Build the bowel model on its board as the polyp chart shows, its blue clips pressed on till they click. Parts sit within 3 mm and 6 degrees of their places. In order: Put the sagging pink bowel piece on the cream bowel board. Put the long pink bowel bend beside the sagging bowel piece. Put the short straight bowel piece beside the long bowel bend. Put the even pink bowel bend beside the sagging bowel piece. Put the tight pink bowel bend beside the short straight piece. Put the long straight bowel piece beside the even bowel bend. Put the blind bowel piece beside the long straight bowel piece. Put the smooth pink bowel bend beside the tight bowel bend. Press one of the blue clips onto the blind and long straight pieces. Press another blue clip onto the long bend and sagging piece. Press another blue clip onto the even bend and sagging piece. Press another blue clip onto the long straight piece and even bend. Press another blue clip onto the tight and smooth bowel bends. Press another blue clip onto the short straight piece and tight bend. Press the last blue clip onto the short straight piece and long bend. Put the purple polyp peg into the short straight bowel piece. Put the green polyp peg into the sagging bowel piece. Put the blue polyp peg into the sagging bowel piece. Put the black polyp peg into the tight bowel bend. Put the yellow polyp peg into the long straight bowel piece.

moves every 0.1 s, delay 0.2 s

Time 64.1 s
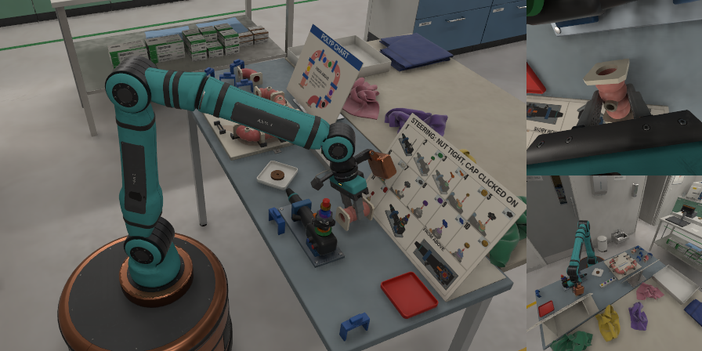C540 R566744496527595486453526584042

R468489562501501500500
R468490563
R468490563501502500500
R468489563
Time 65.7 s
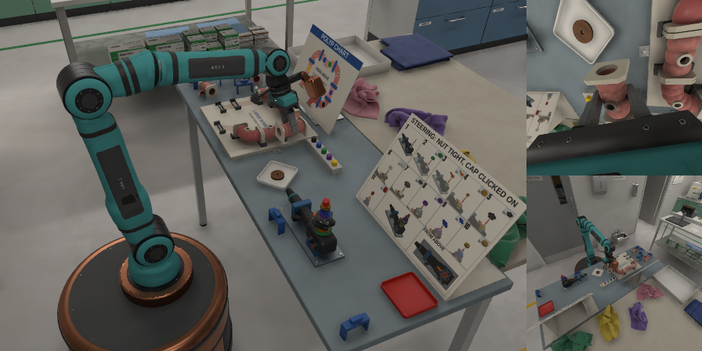C540 R523728579527595484458527587042

R468497564
R468498564
R467499564501501501500
R468499563
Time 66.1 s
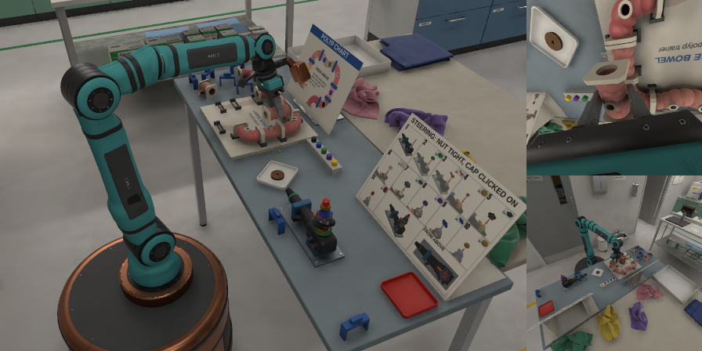C540 R512727601527595483459527587042

R468500563501502501500
R468500563
R468500564
R468502564500501500500
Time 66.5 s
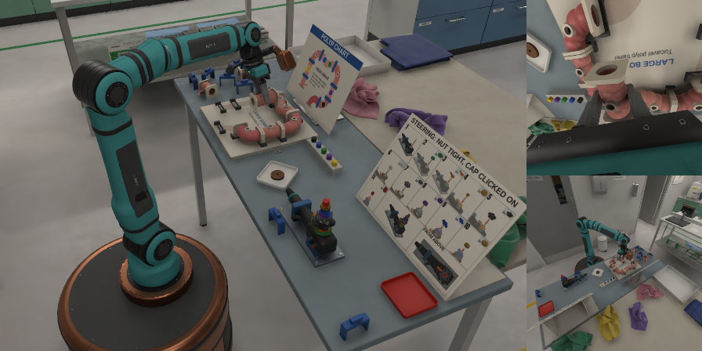C540 R501726622526595484460526588042

R468505563
R471514557
R476526547501501501500
R483532533
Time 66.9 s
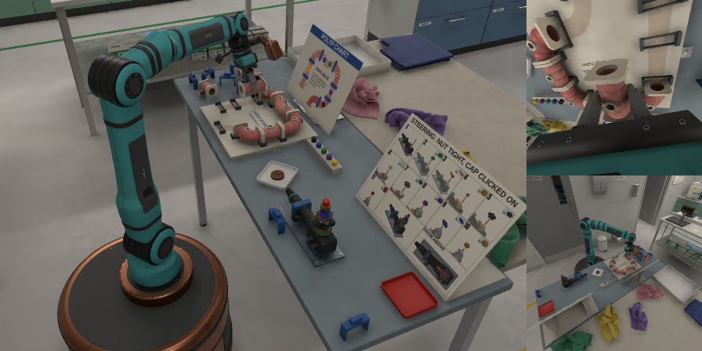C540 R491727644526595483462527588042

R490532519
R495523508
hold
R500504499
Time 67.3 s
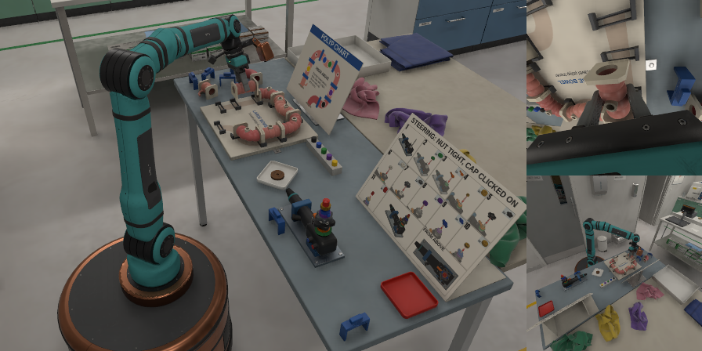C540 R484737657526595483462526589042

R500500499
hold
hold
R503502500
